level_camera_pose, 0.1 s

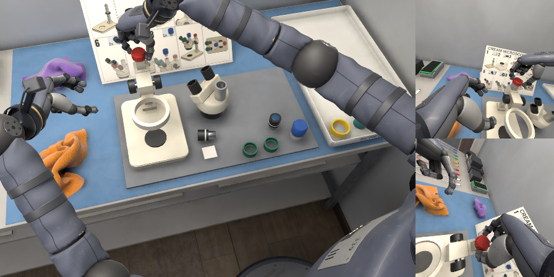R -154 628 617, 0 100 0, -92 0 40, 21, tips 14 22 125, 15 72 125, 7 45 69, -10 42 62, -22 41 55. L -254 624 476, 63 67 39, 53 0 -85, 56, tips 15 -12 124, 24 -82 125, 7 -82 125, -10 -40 66, -21 -39 59. Base. Camera 1671, 2 86 52, 100 -2 0
R462657404500600500408500540021t500500500i500500500m500500500r500500500l500500500 L436656369563567539553500415056t500500500i500500500m500500500r500500500l500500500 B500500500

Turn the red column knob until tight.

R462657404500600500408500540023t491500500i510500500m500500499r500500499
